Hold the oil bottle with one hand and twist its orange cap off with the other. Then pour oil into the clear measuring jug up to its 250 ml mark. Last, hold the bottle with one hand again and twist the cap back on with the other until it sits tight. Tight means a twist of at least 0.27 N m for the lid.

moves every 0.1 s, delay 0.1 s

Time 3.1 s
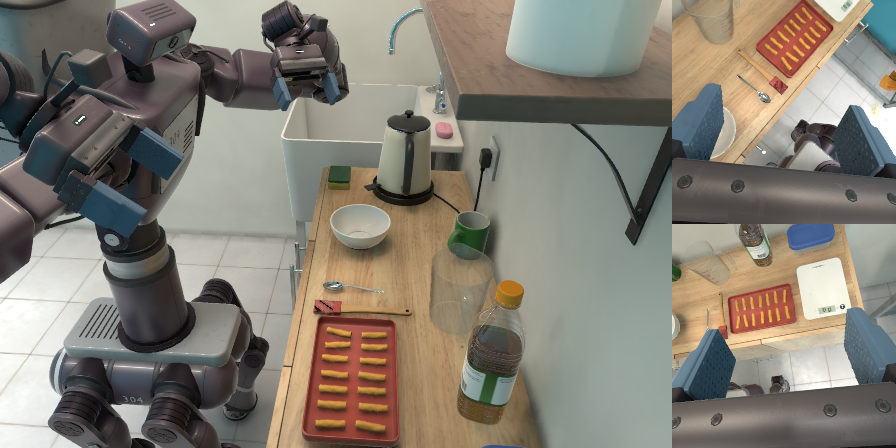C535 R454567363577564496490506401094e362595331 L489587482532563430412493454094e497611580

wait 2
R501500501500499500500
R503501502501497499500
R505502503502496499500
R507503504502494498500
R509503506502492497500
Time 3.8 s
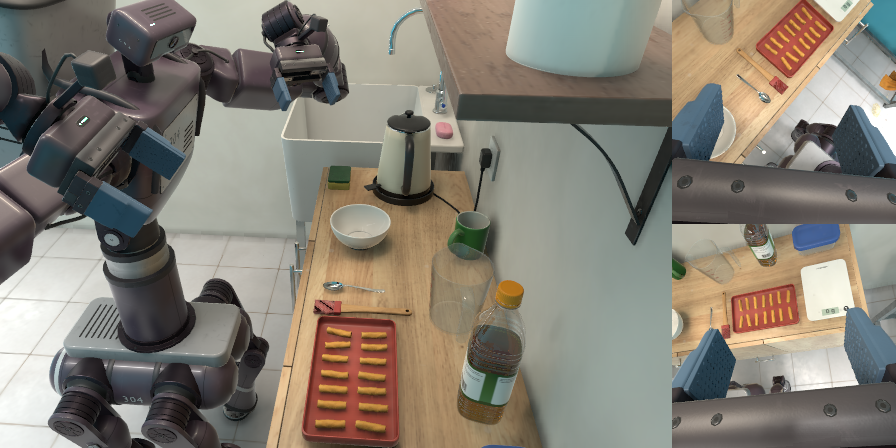C535 R455568364578563500494508400094e363596331 L489587482532563430412493454094e497611580

R511503507503491496500
R513503508504489496500
R514503509505488495500
R516502511505487493500
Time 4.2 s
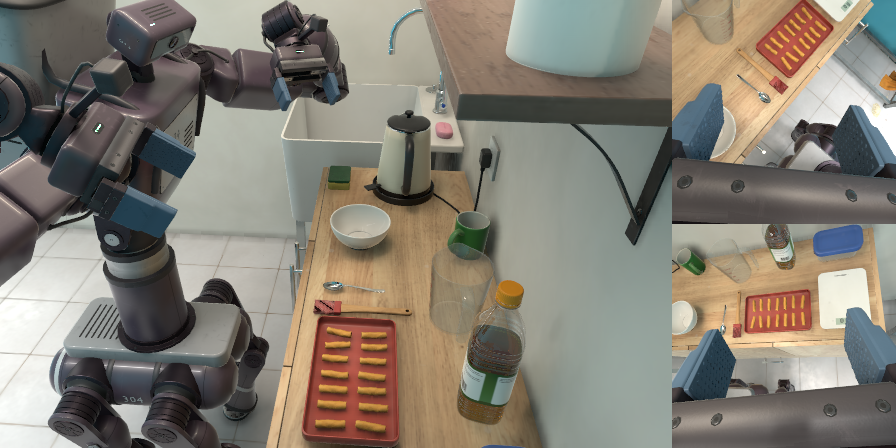C535 R460569367580558514508512401094e365599330 L489587482532563430412493454094e497611580

R517502512506486492500
R518501513507486490500
R519500512508486489500
R520499512508486488500
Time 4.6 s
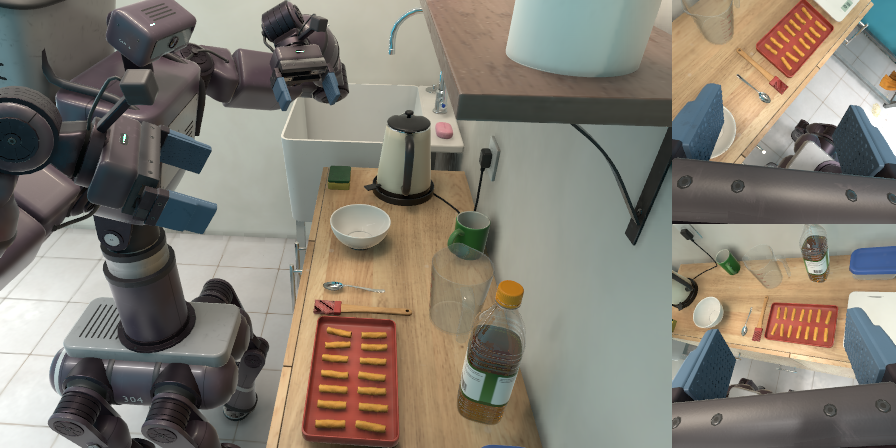C535 R467570371582546534528518406094e369604330 L489587482532563430412493453094e497611580

R521498512509487486500
R522497512510488485500e514517499
R523496510511489484500e513518499
R524495508511490483500e515518499
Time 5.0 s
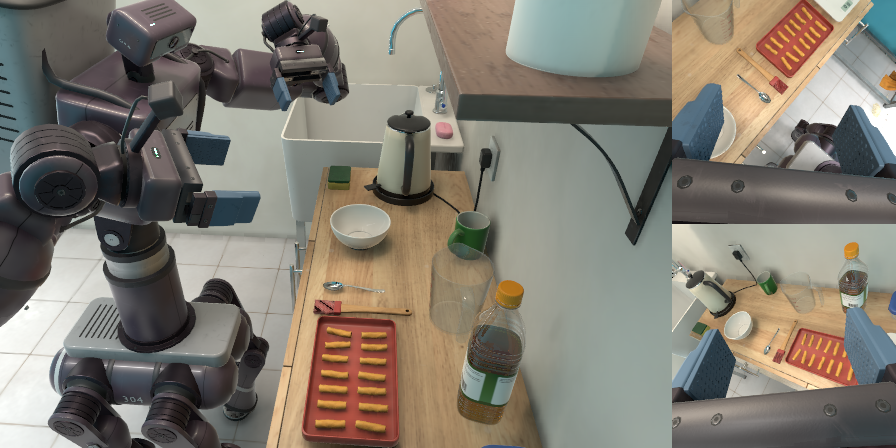C535 R476569376581525553548523415094e375611329 L489587482532564430412493453094e497611580

R525495507512493483500e519518500
R526496504513495483500e518518500
R528497502514498483500e520518501
R529499499514500484500e521519501
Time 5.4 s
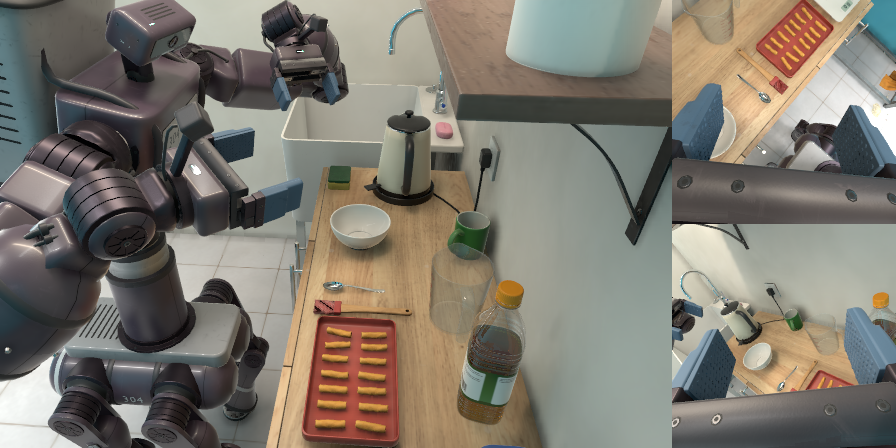C535 R486567379578496562561523425094e383618329 L489587482532563430412493453094e496611580

R531501498514503485500e523518502
R533504496513505487500e524517502
R534508496513508489500e525516503
R535512495513510491500e525515503
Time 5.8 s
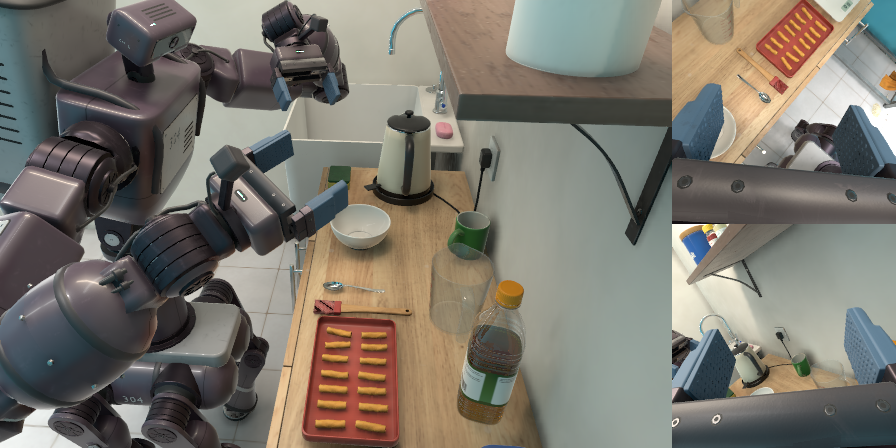C535 R499567378577469555563525426094e393625330 L489587482532563430412493453094e497611580

R537517495512512493500e525514504
R538521495510513496500
R538526497508515499500
R537531498507516502500e525509504
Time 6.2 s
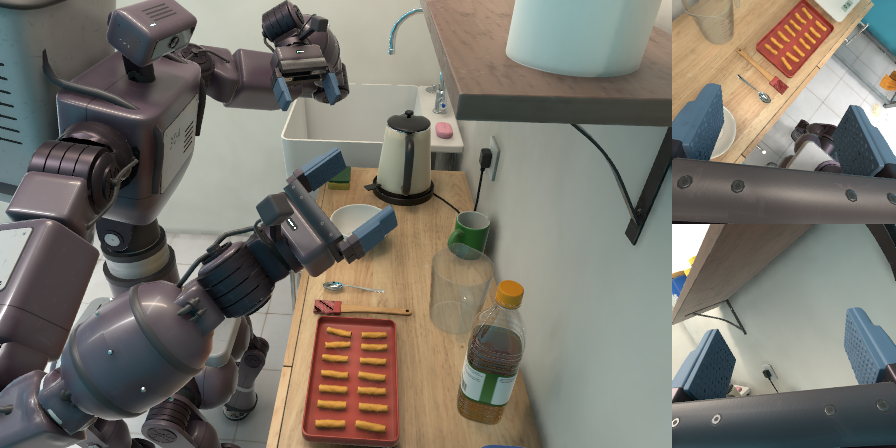C535 R512574376581456538554531422094e401629331 L489587482532563430412493453094e497610580

R537536501505516505500e525508505
R535539503503515508500e526508506
R532540506501515509500e525505505
R529544507499515511500e525504505
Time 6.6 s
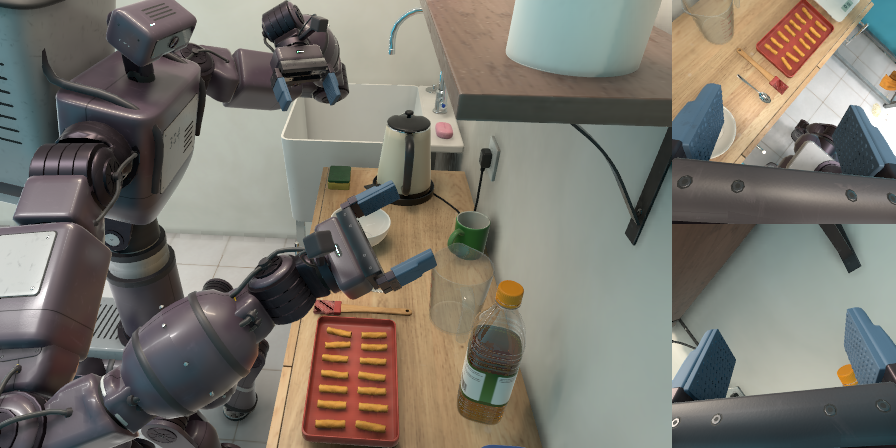C535 R528589377591461514531540414094e414634334 L489587482532563430412493453094e497611580

R527545509498514513500e524502505
R524545510496513514500e524501505
R520543512494512514500e523500506
R516545512493511515500e521501506
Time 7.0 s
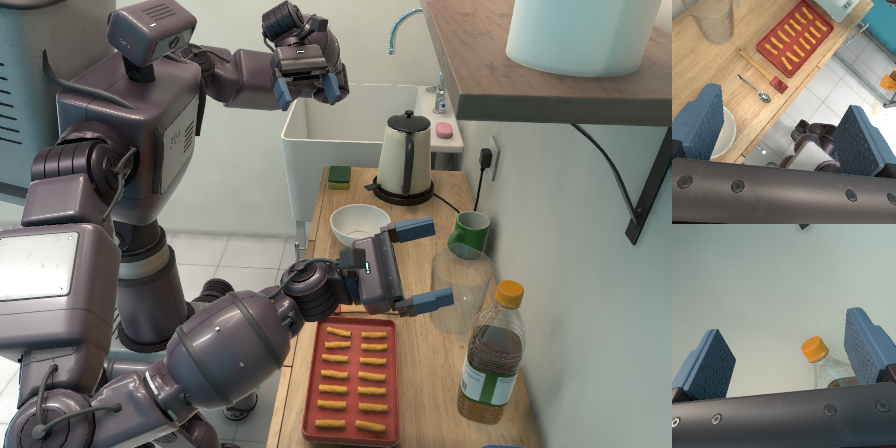C535 R539607381597477498507540409094e423635337 L489587482532563430412493453094e497611580

R513543513492510515500
R509541512491509515500
R507537511491508514500
R505535510491506514500
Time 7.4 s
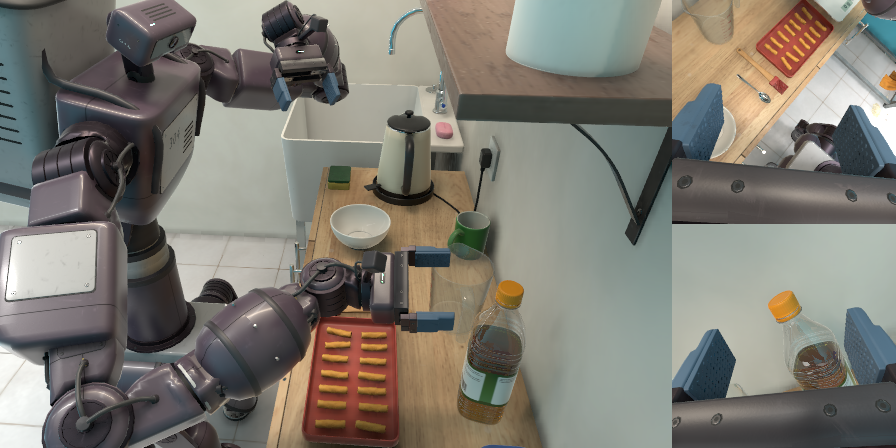C535 R543624386599496486487528405094e431636339 L489587482532564430412493453094e497611580

R503532510492505513500e516497504
R501528509492505512500e514495503
R500524507492504511500e512497503
R499520506493503509500e510498504
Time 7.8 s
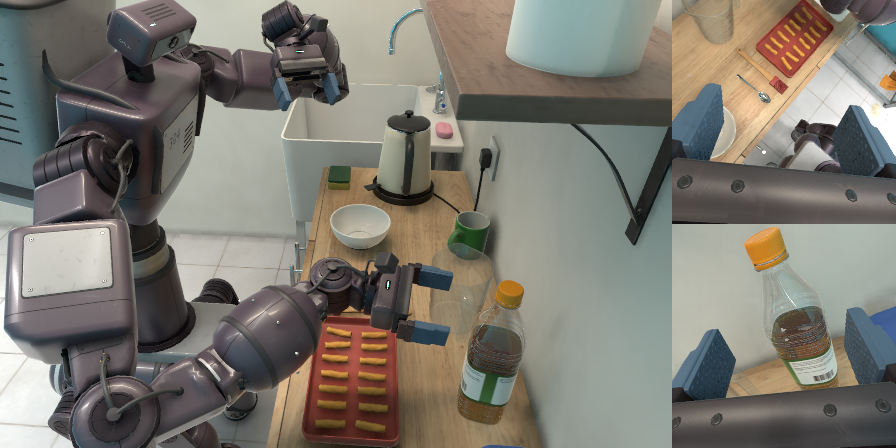C535 R544637390597511478477513404094e436635341 L489587482532564430412493453094e497610580

R499518505494503508500e508499503
R500513504495502506500e507498502
R499510503496501505500
R499507501497501503500
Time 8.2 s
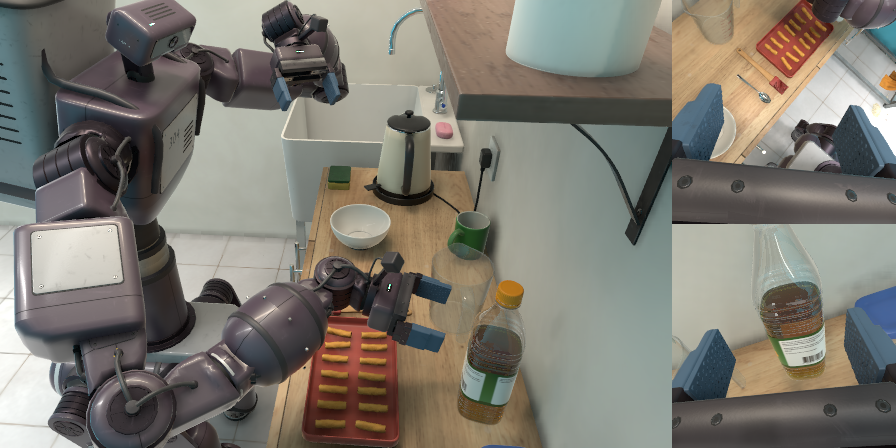C535 R544643392595519474473502404094e439635342 L489587482532563430412493454094e496611580

hold
R500501501500500501500
hold
R500500500
